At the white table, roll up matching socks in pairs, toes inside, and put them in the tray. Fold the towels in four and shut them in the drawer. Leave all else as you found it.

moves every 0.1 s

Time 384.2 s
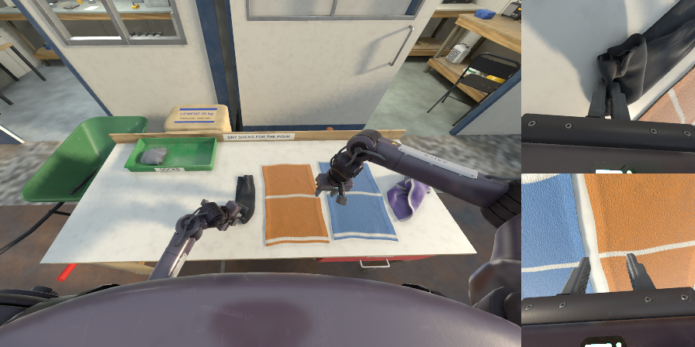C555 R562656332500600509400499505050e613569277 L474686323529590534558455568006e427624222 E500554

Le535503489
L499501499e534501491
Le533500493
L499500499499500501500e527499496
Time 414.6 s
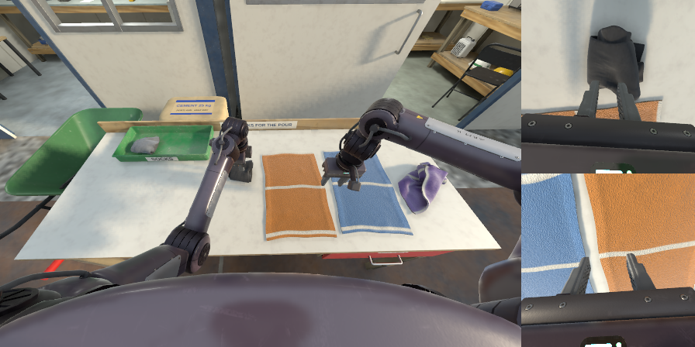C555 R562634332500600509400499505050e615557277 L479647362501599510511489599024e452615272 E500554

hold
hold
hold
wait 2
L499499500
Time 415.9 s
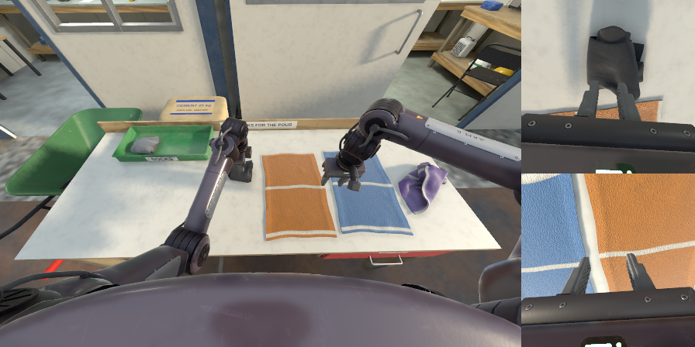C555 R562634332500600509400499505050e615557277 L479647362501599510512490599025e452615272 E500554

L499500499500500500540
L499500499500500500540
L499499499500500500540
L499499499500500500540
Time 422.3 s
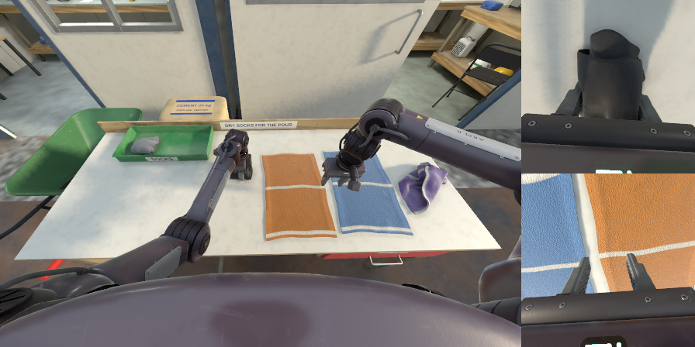C555 R562634332500600509400499505050e615557277 L478666366500600502504498600059e453611277 E500554

hold
hold
hold
hold
L499500499500500499490
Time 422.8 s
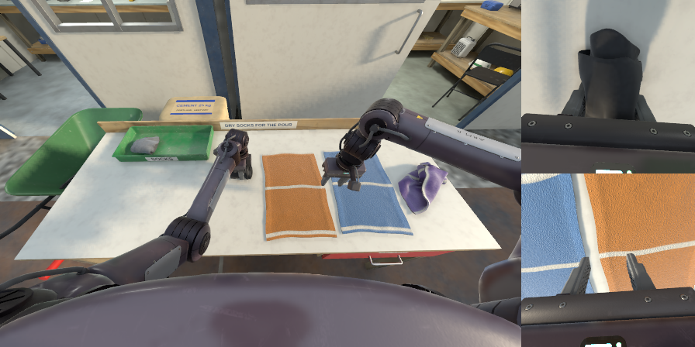C555 R562634332500600509400499505050e615557277 L478666366500600502504498600049e453611277 E500554

hold
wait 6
L499499499500500500490
L499499499500500500490
L499500499501500500490
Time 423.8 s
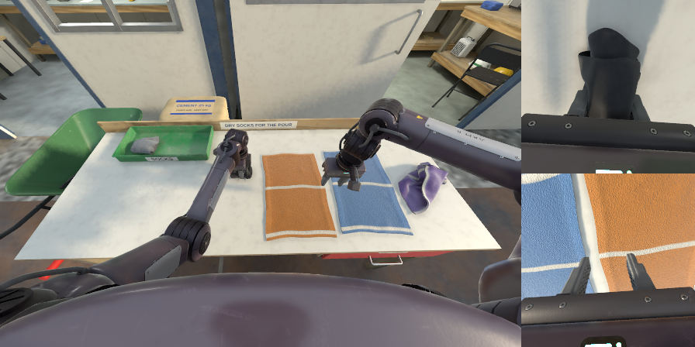C555 R562634332500600509400499505050e615557277 L478666366500600502504498600033e453611277 E500554

hold
L499499498500500500494
hold
hold
hold
hold
L499500499
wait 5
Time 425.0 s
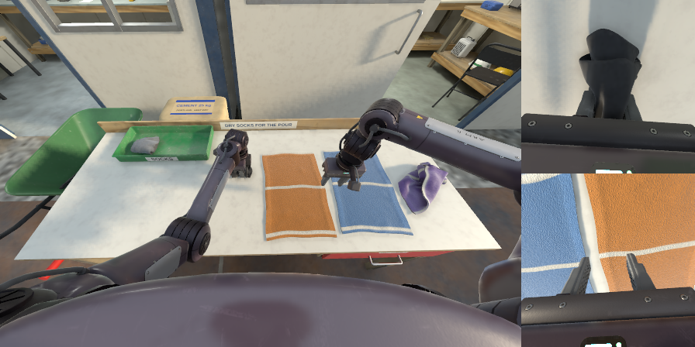C555 R562634332500600509400499505050e615557277 L478666366500600502504498600026e453611277 E500554

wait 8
L499496499
L499492499501500500500
L499486499502500500500
L498481499503500500500
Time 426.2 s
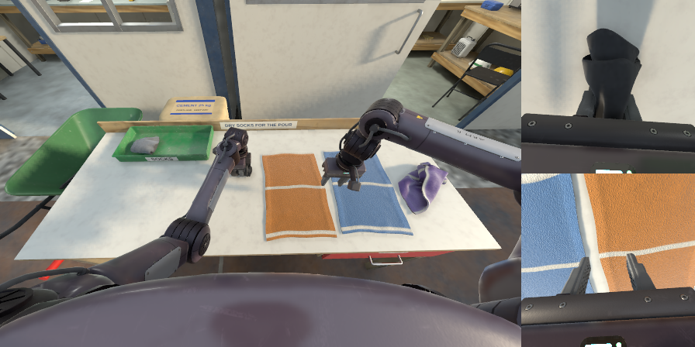C555 R562634332500600509400499505050e615556277 L478662366500600503504497600025e453612276 E500554

L496477500503500500500
L493475502504499500500
L486474504505498500500
L480475506505497500500
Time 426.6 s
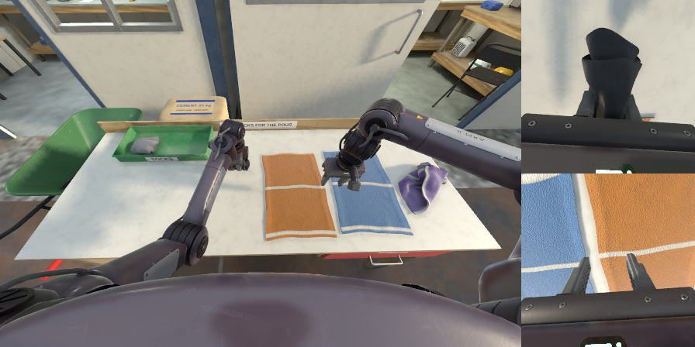C555 R562634332500600509400499505050e615557277 L474652367500600509503491600025e451613275 E500554

L475477508506497500500
L472480510506497500500
L470486512505498500500
L469491516505498500500
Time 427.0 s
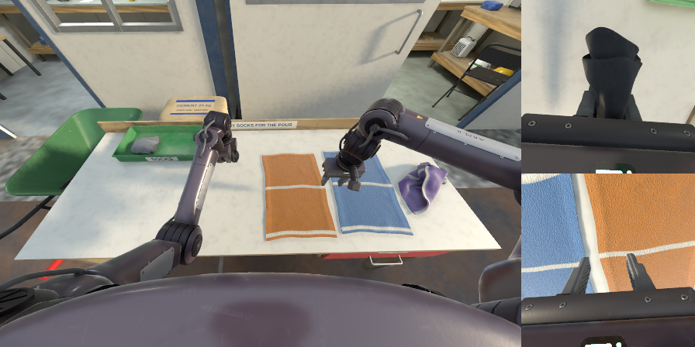C555 R562634332500600509400499505050e615557277 L463644372499598518499482598025e447613276 E500554

L469496518505498500500
L468499519505499500500
L467500518505500500500
L468499519505500500500
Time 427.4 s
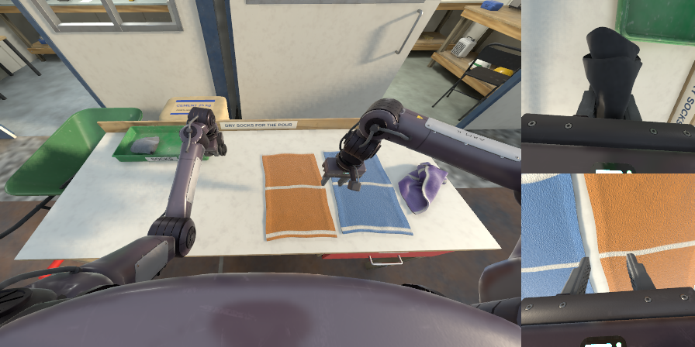C555 R562634332500600509400499505050e615556277 L449643381499597525497475597025e443611279 E500554

L468500519505499501500
L468500519505499501500
L467500519505499500500e493491511
L467499519505499500500e493489512
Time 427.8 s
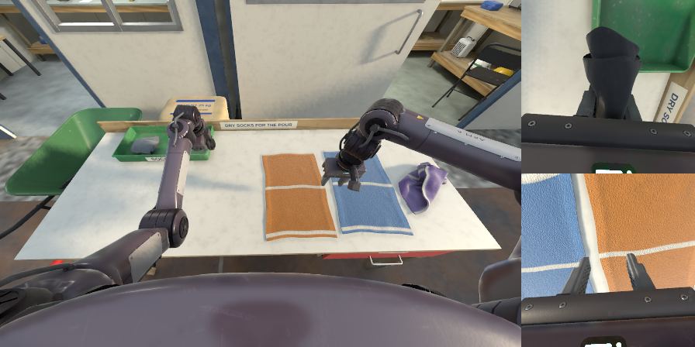C555 R562634332500600509400499505050e615556277 L435643390499595531496469595025e439608283 E500554

L469500518505500500500
L468499519505500500500
L468500519505499500500
L469499518505499501500
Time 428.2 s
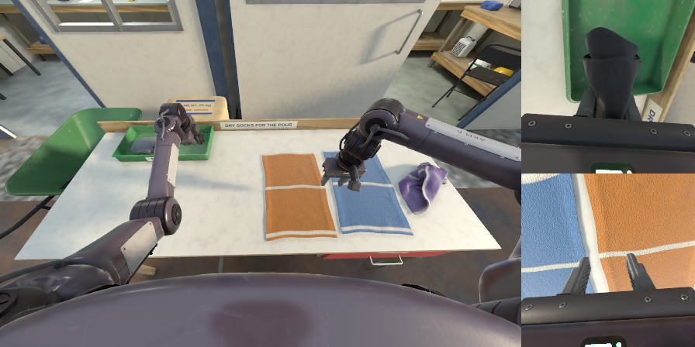C555 R562634332500600509400499505050e615556277 L421644399498593538495462592025e434602289 E500554

L472499516505499501500
L475499514504499500500
L482499510503500500500
L489499505
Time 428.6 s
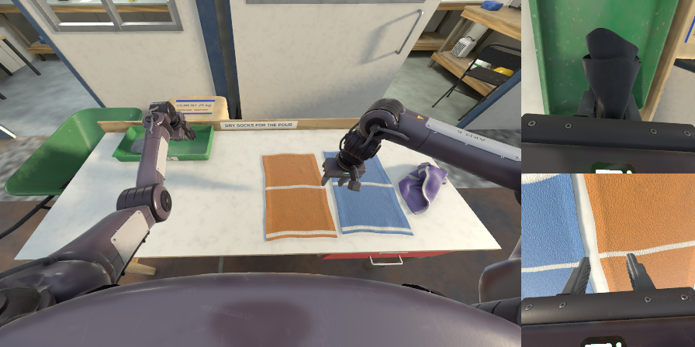C555 R562634332500600509400499505050e616556276 L411644406498590543495457590025e430596293 E500554

L495499501501500500500
hold
hold
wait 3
L501499498
